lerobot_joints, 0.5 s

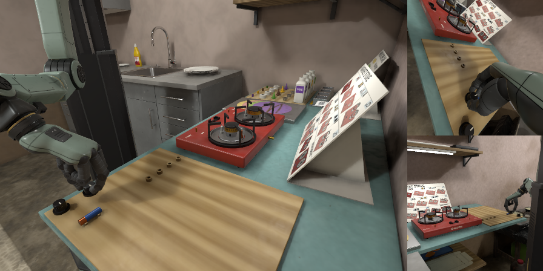R joints 6 9 91 36 -92 -76, 533 80 62, -1 0 -100, 27 96 0, 17, tips 20 36 149, 31 72 150, 8 72 150, -14 51 68. Torso joints 755. Base. Camera 1005 258 373, -88 21 -43, 26 97 -4
{"j1.pos": 5.6, "j2.pos": 8.8, "j3.pos": 90.5, "j4.pos": 36.3, "j5.pos": -91.9, "j6.pos": -76.3, "grip.pos": 15, "thumb_x.pos": 19.7, "thumb_y.pos": 35.6, "thumb_z.pos": 148.5, "index_x.pos": 30.8, "index_y.pos": 72.1, "index_z.pos": 150.0, "middle_x.pos": 7.8, "middle_y.pos": 72.1, "middle_z.pos": 149.7, "ring_x.pos": -13.6, "ring_y.pos": 51.2, "ring_z.pos": 67.9, "t1.pos": 755.0, "forward.pos": 0.0, "left.pos": 0.0, "turn_left.pos": 0.0}

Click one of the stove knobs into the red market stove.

{"j1.pos": -4.7, "j2.pos": 0.9, "j3.pos": 102.7, "j4.pos": 34.4, "j5.pos": -89.5, "j6.pos": -65.6, "grip.pos": 2, "thumb_x.pos": 20.3, "thumb_y.pos": 48.6, "thumb_z.pos": 145.5, "index_x.pos": 29.7, "index_y.pos": 65.9, "index_z.pos": 148.2, "middle_x.pos": 7.8, "middle_y.pos": 65.1, "middle_z.pos": 147.2, "ring_x.pos": -13.6, "ring_y.pos": 52.1, "ring_z.pos": 67.7, "t1.pos": 755.0, "forward.pos": -0.1, "left.pos": 0.0, "turn_left.pos": 0.0}
